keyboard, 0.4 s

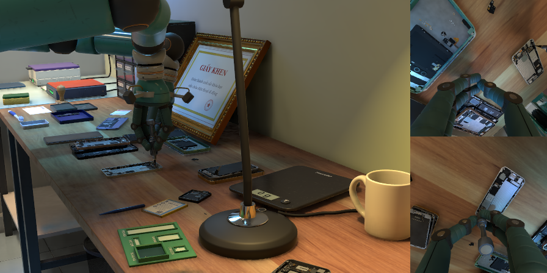R -122 325 1229, 1 100 0, -84 1 54, 4, tips 0 -10 145, 12 10 146, -12 13 146. L -137 353 1381, -20 95 -23, -34 -29 -90, 0, tips 0 6 145, 12 -4 146, -12 -3 146. Base. Camera 391, -1 25 97, 100 2 0

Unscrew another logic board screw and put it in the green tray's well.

R> f3 x4
